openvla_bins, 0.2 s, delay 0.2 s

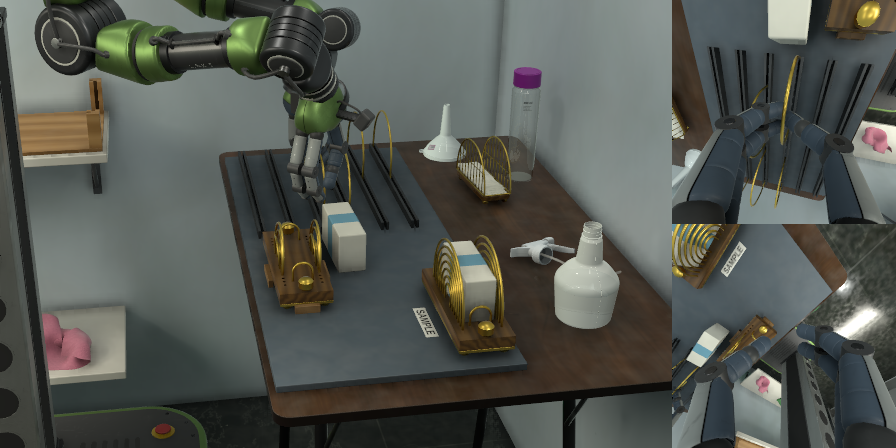R -21 -55 1585, -1 91 42, -50 36 -78, 28, tips 0 -23 145, 12 22 146, -12 22 146. L -29 -124 2017, 17 88 45, -97 23 -8, 0, tips 0 6 145, 12 -6 146, -12 -6 146. Base. Camera 888, 1 -90 -43

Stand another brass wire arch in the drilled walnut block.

128 128 128 128 128 128 57 128 128 128 128 128 128 128 128 128 128 129 94 130 131 122 0 128 128 128 128 128 128 128 128 128 128 128 128
